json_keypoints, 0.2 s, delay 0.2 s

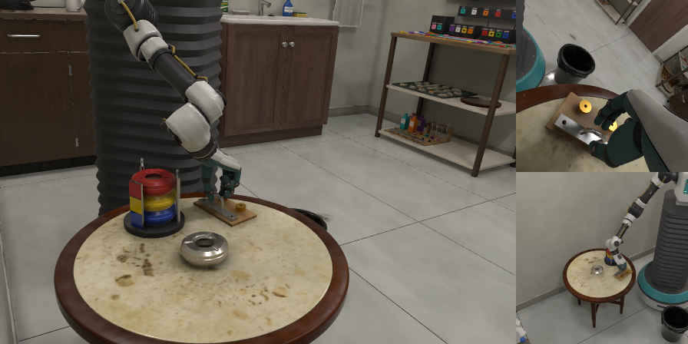R 307 -415 558, 0 0 -100, 55 83 0, 24, tips 15 27 125, 23 66 125, 6 66 125, -10 40 66, -22 39 60. Base. Camera 582 -1371 1030, -17 91 -38, 98 21 6
{"arm": {"points": [306.5, -414.9, 678.0, 294.5, -432.9, 558.0, 318.7, -396.6, 558.1], "thumb": [15.3, 27.4, 124.7], "index": [23.4, 65.9, 125.1], "middle": [6.3, 66.2, 125.4], "ring": [-9.8, 40.4, 65.7], "little": [-21.6, 39.1, 59.6]}, "base": [0.0, 0.0, 0.000]}

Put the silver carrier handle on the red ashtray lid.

{"arm": {"points": [306.7, -415.0, 678.2, 299.1, -426.4, 558.1, 314.6, -403.1, 558.2], "thumb": [15.4, 37.8, 123.8], "index": [23.5, 59.2, 125.2], "middle": [6.3, 56.8, 124.6], "ring": [-10.0, 40.4, 66.2], "little": [-21.3, 39.1, 59.9]}, "base": [0.0, 0.3, 0.000]}
